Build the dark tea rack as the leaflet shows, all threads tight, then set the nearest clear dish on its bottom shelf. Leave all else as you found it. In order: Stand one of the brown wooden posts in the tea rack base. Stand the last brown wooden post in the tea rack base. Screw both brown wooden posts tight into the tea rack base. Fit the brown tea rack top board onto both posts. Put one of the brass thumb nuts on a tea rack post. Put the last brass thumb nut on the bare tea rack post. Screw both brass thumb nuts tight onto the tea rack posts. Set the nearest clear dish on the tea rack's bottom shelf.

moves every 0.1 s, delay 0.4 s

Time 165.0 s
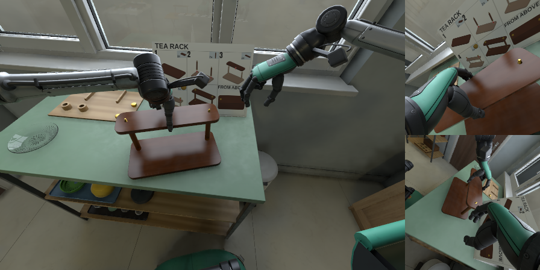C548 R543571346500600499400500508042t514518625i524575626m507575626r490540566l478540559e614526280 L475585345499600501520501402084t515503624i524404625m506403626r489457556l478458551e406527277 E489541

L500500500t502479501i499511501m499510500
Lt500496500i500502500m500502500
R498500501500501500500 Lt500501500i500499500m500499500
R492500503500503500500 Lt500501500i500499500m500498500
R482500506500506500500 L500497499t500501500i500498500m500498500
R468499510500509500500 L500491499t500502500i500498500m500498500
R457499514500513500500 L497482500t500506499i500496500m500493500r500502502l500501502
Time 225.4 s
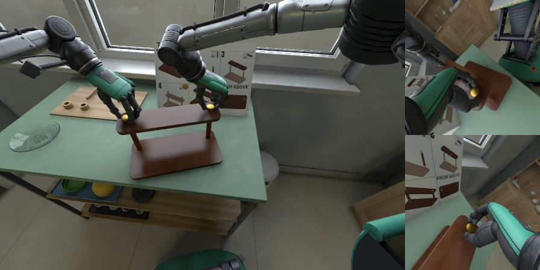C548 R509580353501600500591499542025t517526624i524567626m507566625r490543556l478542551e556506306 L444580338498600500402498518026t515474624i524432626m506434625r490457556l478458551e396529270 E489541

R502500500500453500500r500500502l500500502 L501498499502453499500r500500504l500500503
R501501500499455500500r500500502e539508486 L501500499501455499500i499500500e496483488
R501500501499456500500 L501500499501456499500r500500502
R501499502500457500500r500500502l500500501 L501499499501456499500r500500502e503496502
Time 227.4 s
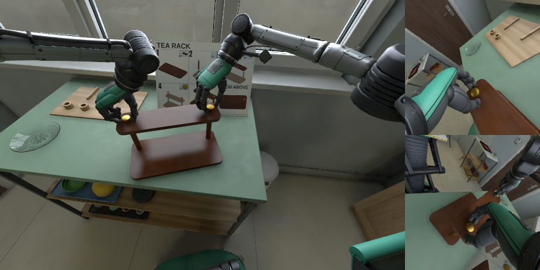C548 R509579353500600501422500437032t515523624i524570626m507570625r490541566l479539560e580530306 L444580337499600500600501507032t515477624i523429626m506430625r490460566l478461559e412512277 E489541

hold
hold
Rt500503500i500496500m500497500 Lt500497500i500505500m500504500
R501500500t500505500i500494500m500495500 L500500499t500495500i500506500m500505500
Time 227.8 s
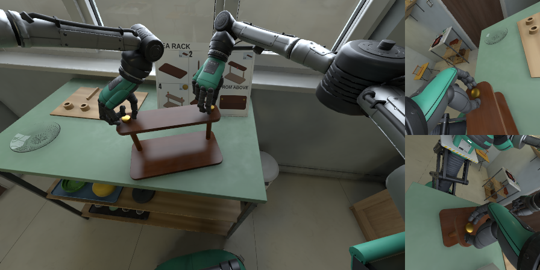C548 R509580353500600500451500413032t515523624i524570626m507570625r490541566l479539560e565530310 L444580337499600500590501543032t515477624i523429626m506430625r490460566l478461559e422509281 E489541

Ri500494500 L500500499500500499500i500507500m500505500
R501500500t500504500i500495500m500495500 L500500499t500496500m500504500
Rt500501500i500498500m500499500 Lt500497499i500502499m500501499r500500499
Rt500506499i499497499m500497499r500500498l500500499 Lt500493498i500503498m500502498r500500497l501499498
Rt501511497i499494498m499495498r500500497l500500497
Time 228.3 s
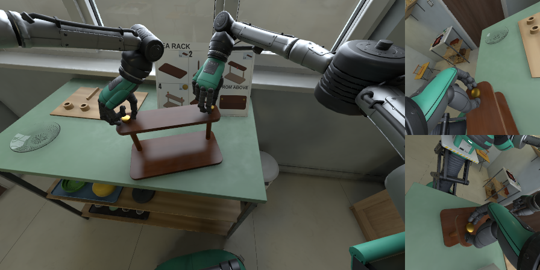C548 R509580353500600500451500413027t515526624i524567626m507567625r490541566l479539560e564530310 L444580337499600500590501543027t515474624i523433626m506433625r490460566l478461559e422509281 E489541

R500500500500502499500t501513496i499493497m499494497l501500497 L500500500500502500500t500491498i500504499m500503499r500500497l501499497
R500500500500511500500i499493498r500500497 L500500499500511500500t501491498i499505499r500500497
R501499500501522500500t501513497i499492498m500493498r500500497l501501497e526497495 L500499499500522500500t501491498m500502500r500500497l500500498
R501499500501536500500 L500499500501537500500t501491498i499506499r500500497l500500498e484486488
R501499500501548500500r500500497l500500498 L500499500501548500500m500502500r500500497l500500498
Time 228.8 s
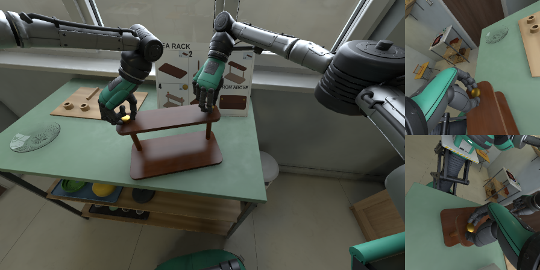C548 R509580353500600500451500413020t515529624i524564625m506565625r490541565l479539559e564530310 L444580337500600500590500543021t515472624i524436625m506437624r490460564l479460558e421510281 E489541

R501499499500554501500r500500497l500500498e554496479 L500499499500553500500t500490497i499507498l500499498e471484477
R501499500500555501500t502511497l500500498 L501499500500554500500t500489497i499508498m500503499r500499497l500499498
R501499500501554501500t502509497i498493498m500494498r500501497l500501498 L501499500500554500500t500488497i499509497m500504498l500499498e467492473
R501499499501553501500t502507498i498495499m500496498 L500499500501552500500l500499498
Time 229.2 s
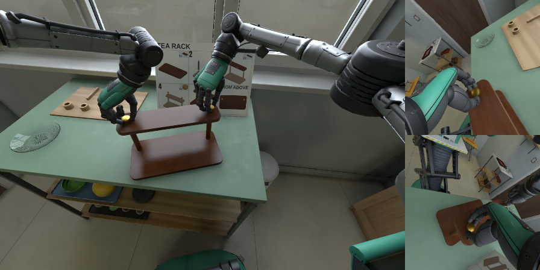C548 R509580353501600500434501425018t515531624i524564625m506564625r490541562l479539555e573529308 L444581337500600499597500524019t515471624i523436625m506438624r490460561l479460555e418507279 E489541

R501499499501550502500t502507498l500501499e525483481 L500499499501549500500r499499499
R500499499501546502500t502508498i499494498r499501499l500501499 L500499500501546500500t501488497e468506471
R500499499501544501500t502510497m500495498 L500498500501544500500e469513472
R500499499501544500500t502511497i499493498r499501499l500501499 L500498501500543500500r500498499e470520474
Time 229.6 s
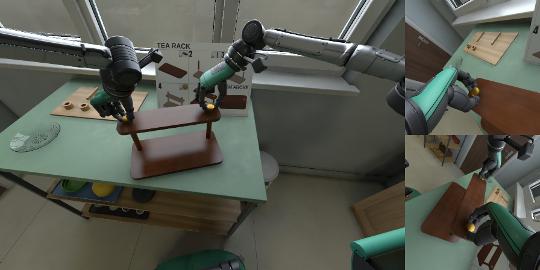C548 R510580353502600500400502498018t514530624i525563625m506564625r490541558l479540553e592527300 L444581337500600499583499443018t515470624i524436626m506438624r490459557l478459552e405502269 E489541

R499499499501544500500t503512497r500501499 L499499501500543500500
R499499499501543501500t503513497i498492498m500494498e489501508 L499499501501542499500e488512487
R499499499501542501500 L499498501501541499500
R499499499500541500500i498493498 L499498501501540499500
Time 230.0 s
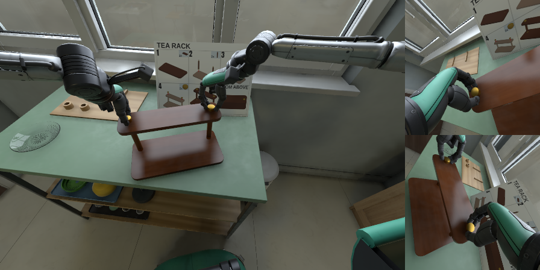C548 R510580353501600500420501560019t515530624i524563625m506564625r490542557l478541551e599520294 L444581337499600499530500405018t515471624i524436625m506439624r490458557l478458551e392504258 E489541

R499499499500541500500t503511497 L499499501500540499500e490529498
R498499500500541500500t503510497i499494498m500495498e467493517 L499498501500540499500e493537503
R499499500500544500500t502509497 L498499501500544500500e499541512
R499499499500550499500m500496498e454493517 L499499501500549500500
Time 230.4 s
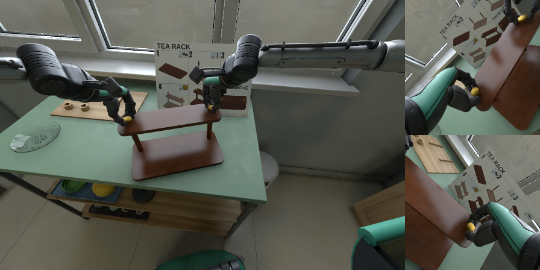C548 R510581353500600500462500592018t515530624i524563626m506564625r490543556l478542551e595518296 L444581337499600499478499402018t515470624i524436625m506439624r490457556l478458551e385510251 E489541

R500499499500554499500e449495516 L500499501500553500500
R499499499499555499500t502512497i498493498m500495498 L500499501499555500500
R500500499499555500500t502514496e451498509 L501499500499555500500
R500499498499555500500i498492498e451487503 L501499501499555500500
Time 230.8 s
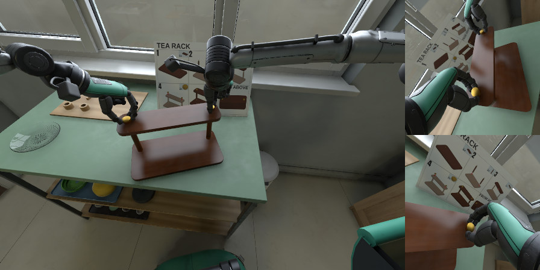C548 R510580353499600500526500597019t515530624i524563626m506563625r490543556l478542551e583516302 L444581338499600500424499436018t516470624i524436625m506439624r490457556l478458551e382523252 E489541

R501499498500550499500e456485500 L501499500499550500500
R501499499500540499500e466494500 L501500499499540500500
R500498499499526500500i499493498 L500498499499525500500t501490497m500505498
R501499499499512500500 L500499499499511501500e512496508
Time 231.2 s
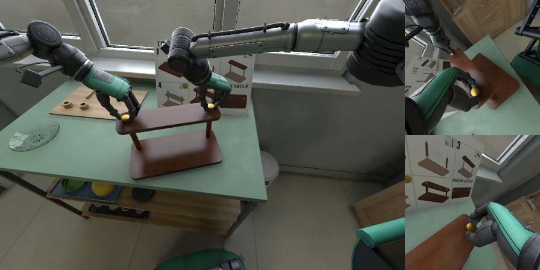C548 R509580353500600500585500553018t515529624i524563625m506563625r490543556l478542551e565515308 L444580338499600500400499505018t516469624i524435625m506438624r490457556l478458551e391529265 E489541

L500498499500503501500
hold
hold
R500498498499500501500t502507498i499497499m500498499 Lt500495499i499505499m500503499
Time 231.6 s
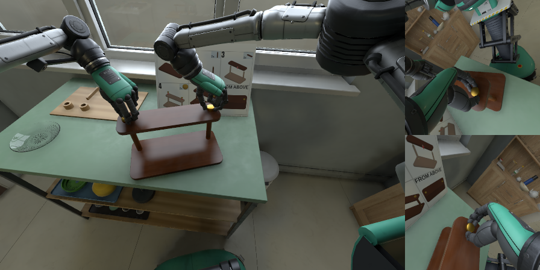C548 R509580353501600501600499499018t515529624i523562626m507563625r490543556l478542551e551511307 L444581338501600500418501558018t516469624i524436625m506438624r490457556l478458551e405530276 E489541

R500497498498499501500t501500500i499500500m500499500 L500497499500498500500t501500500i500501500m500501500
R500497498498490501500t500499500i500501500m500501500 L500497498500490500500t500501500i500499500m500499500
R499498499499478500500t500499500i500501500m500502500 L499498498500478500500t500501500i500498500m500498500
R499499499500464500500t500499500i500502500m500503500e519485495 L499498498500464500500t500501500i500498500m500497500e469498475
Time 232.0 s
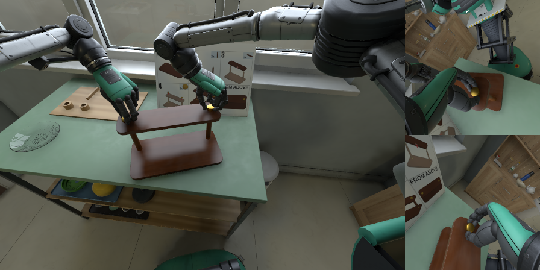C548 R509580353501600501600499496018t515529624i524562625m507563625r490543556l478542551e550512308 L444581338500600500420500560018t516470624i524436625m506438624r490457556l478458551e406529277 E489541

R500499499500453500500t500498500i500503500m500503500 L499499498500453500500t500502500i500497500m500497500
R500499499500448500500t500496500i500506499m500505500r500500503l500499503 L500499498500447499500t500504500i500496500m500496500e462493461
R501500499500447500500t500497500i500505500r500499504 L500499498501446499500t500503500
R501500500501447500500r500498507l501498506e544492488 L501499499501446499500r500501501l500500501
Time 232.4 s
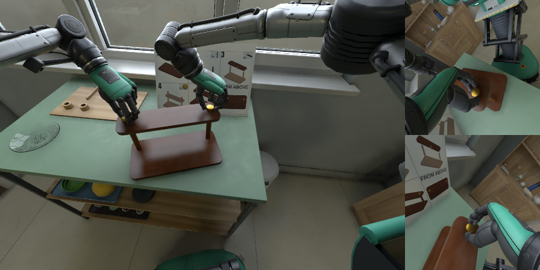C548 R509580353500600499599500516022t515527624i524564626m507564625r490543556l478542551e553511307 L444580338500600500410500543022t515472624i524434626m507436624r490457556l478458551e402529274 E489541

R501499500500448500500i500501500l500499504 L501499499501446499500t500501500r500502504l501502503
R501499500500451500500r500500504l500500503 L502499499501450498500t500501500m500498501r500501503l501503504e487482475
R501499500500455501500r500500502l500500502 L502499498501454498500r500502506l501502505
R501500500500457501500r500500502e538508485 L502499498500457499500t500501500i499500500r500500504l500501504
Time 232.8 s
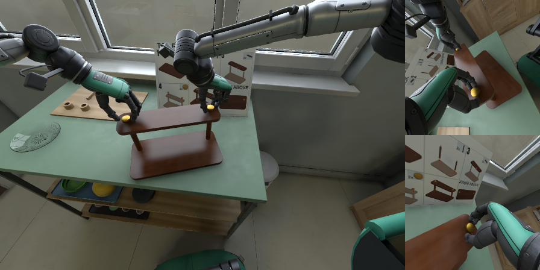C548 R509580353500600499563501578031t515524624i523570625m507569625r490542559l478541553e566505305 L443580338499600500404499472029t515475624i524430626m507432624r490457556l478458551e388527261 E489541

R501499501500458501500 L501499499500458500500r500500504l500500503e500493499
R501500501500458501500r500500502l501500501 L500500500500457500500r500500502
R501500501500459501500e522511490 L500500500501457500500r500500502l500500502e505506512
R501499502500459501500 L501499500501458500500r500500502
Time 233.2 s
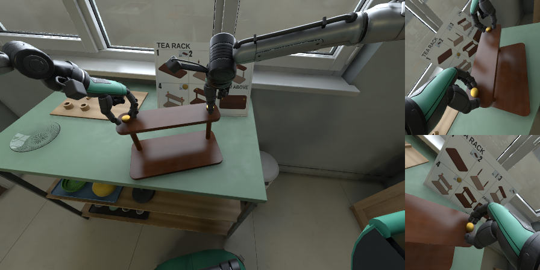C548 R509580352501600499500501600032t515523624i523570625m507570625r490541564l478540558e583505299 L444580338500600499443499418031t515476624i524429626m507430625r490459561l479461556e382520250 E489541

R501499502500459501500l500499501 L501500499500459500500r500500502
R501501501499460501500e509529503 L501501499500459500500r500501501
R500500501499460501500e504538507 L501501500499459500500e524492528
R500501501499464501500e497537510 L501501500499463500500
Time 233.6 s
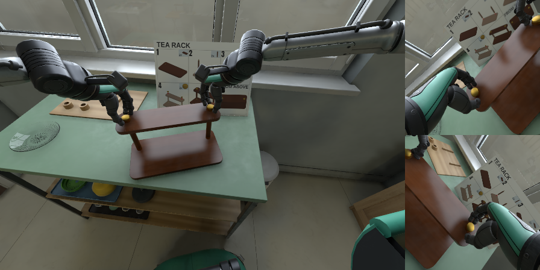C548 R509580352501600500444501583032t515523624i523570625m507570625r490541566l479540559e595510294 L444580337500600500499500400032t515476624i523429626m507430625r490459564l478461559e383518251 E489541

R500500501499470501500 L501499500499469501500
R500500500499481501500 L500500499499481501500
R500499499500491501500 L500500499499492501500
hold
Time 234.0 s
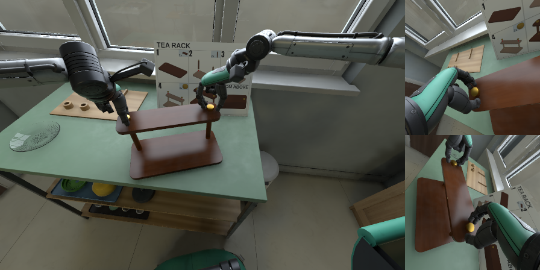C548 R509579352501600500408501539032t515523624i523570625m507570625r490541566l479539560e598519295 L444580337501600500553500415032t515476624i523429626m507430625r490460566l478461559e389517261 E489541

L500500499500500500500
hold
Rt500498500i500502500m500502500 Lt500502500i500499499m500498500
R500502500 L500501500
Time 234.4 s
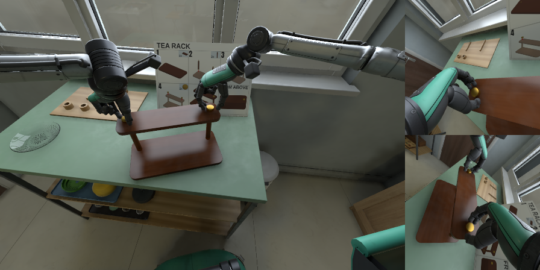C548 R509580353499600500401499517032t515523624i523570625m507570625r490541566l479539560e596526297 L444580337500600500571500430032t515476624i523429626m507430625r490460566l478461559e395516267 E489541

R500503500 L500503500m500498500
R500503500 Li500499500
hold
hold
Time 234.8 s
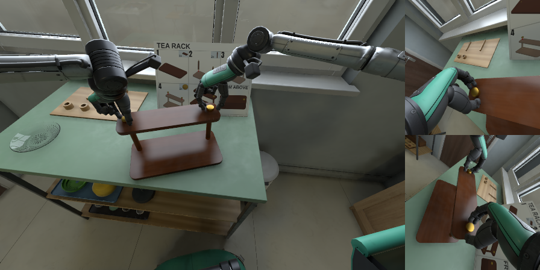C548 R509580353499600500401499517033t515523624i524571625m507571625r490541566l479539560e596526297 L444580337500600500571500430033t515477624i523429625m507429625r490460566l478461559e395516267 E489541

hold
R500498499t500504500i500496500m500496500 L501498500t500496500i500503500m500504500
R500497498t500510500i500490500m500490500 L501497501t500490500i500509500m500510500
R500497498500501499500t500512500i500489500m500489500 L501497501t500489500i500511500m500512500
Rt500511500i500488500m500489500 Lt500489500i500511500m500511500
R500499500500500500500t501502499i500499499m500499499 Lt500498499i500500499m500502499
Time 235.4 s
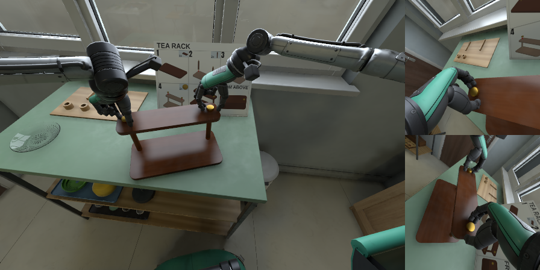C548 R509581353499600500402499517035t515521624i524572625m507572625r490541566l479539560e596526297 L444581337500600500571500430035t515478624i523428625m507428625r490460566l478461559e395517267 E489541

Rt502512496i499497498m499495497r500500497l500501498 Lt501488496i499503498m499505496r500500498l501499498
R501500500t502518493i498495497m499493495l501500497 Lt502478491i498507496m499509494r500500497
Rt501516495m499493497r500500497l501501497 Lt502476491i498510497m499512494l501499497
Rt501516495i499490497m500490496r500500497l501501497 Li499512497m499513495r500500497
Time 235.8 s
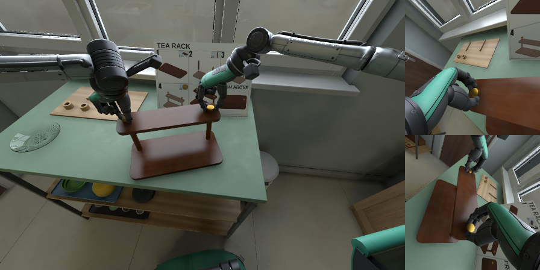C548 R509580352500600500402500518020t515529625i524563626m507564626r490541566l479539560e596526297 L444580338500600500571500430020t515471625i524436626m507436627r490460566l478461559e396516267 E489541

Rr500500497 Li499512497r500500497l500500498
Rr500500497l500500498 Ll500500498
Rr500500497l500500498 Lr500500497l500500498
hold
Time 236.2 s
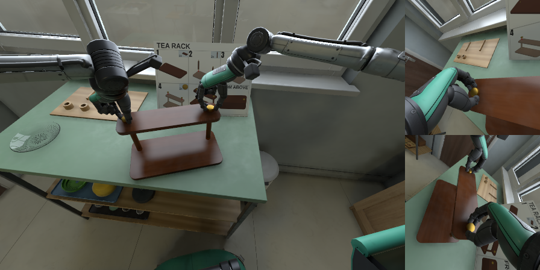C548 R509580352500600499402500518018t515531624i524564625m506565625r490541564l479539557e596526297 L444580338500600500571500430018t515468623i523436625m506436625r490460563l479460557e396517267 E489541

Ri498492498r500501497l500501498 Lr500499497l500499498
hold
hold
R500500500500501500500r499501498l500501498 L500500500500501500500r499499498l500499498
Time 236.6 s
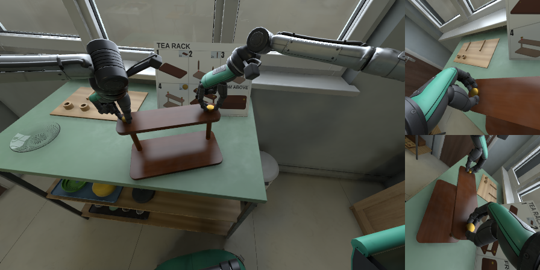C548 R509580352500600499402500518018t515531624i525563625m506564625r490541560l479540554e596526297 L444580338500600500571500430017t515469624i524437625m505436625r490460560l479460555e396516267 E489541

R500500500500506500500 L500500500500506500500
R500499500500512500500 L500500500500512500500
R500499500500516500500 L499500500500516500500r500498499
R500499500500517500500 L499500500500517500500
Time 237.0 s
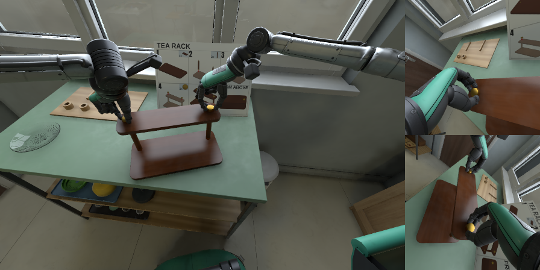C548 R509580352500600499402500518018t515531624i524563625m506564625r490542557l479541552e596526297 L444580338500600500571500430017t515469624i524437625m505437625r490459558l478459553e396516267 E489541

R500500500500517500500 L500500500500517500500
R500499500500516500500 L500500500500516500500
R501499500500512500500e501493498 L500500500500512500500
R501499500500508500500 L500500500500508500500
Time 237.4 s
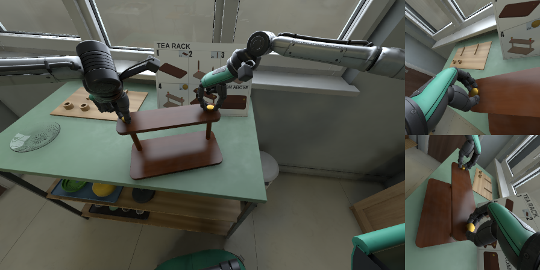C548 R509580352500600499406500534018t515531624i524563625m507564625r490542556l478542551e598525296 L444580338500600500558500419017t516469624i524437625m505437625r490458556l478458551e393517265 E489541

R501500500500506500500 L500500500500506500500
R501500500500505500500t503518494i498490497m499489496r500501500 L500500500500505500500
R501499500500505500500t503521493i498489496m499488495 L500500500500505500500t499478492m501511495
R501499500500506500500t503523492i498488496m499486495 L500500500500506500500
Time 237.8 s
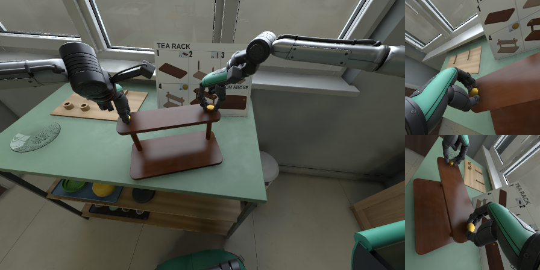C548 R509580352500600499414500552018t514531624i524563625m507564625r490542556l478542551e599523295 L444581338500600499541500409017t517469624i524437625m505437625r490457556l478458551e389518261 E489541

R501500500500510500500 L500500500501510500500
R501500500500513500500 L500500500501513500500e494498491
R500500500501512500500i497488496m500486494 L500500500500511500500
R500500500501509500500t504520493i497489496m500487494 L500500500500508500500
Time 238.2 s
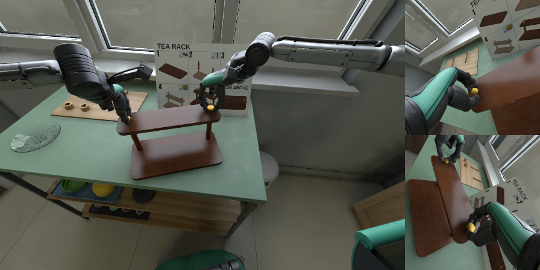C548 R509580352500600499419500558017t514531624i524563625m506564625r490543556l478542551e599522294 L444581338500600499534500406017t517469624i524437625m506437625r490457556l478458551e388519259 E489541

R501500500500506500500t505523492i497488496m499486494 L500500500500506500500
R501500500500505500500 L500500500500506500500
R501500500500505500500 L500500500500506500500
R501500500500506500500 L500500500500505500500
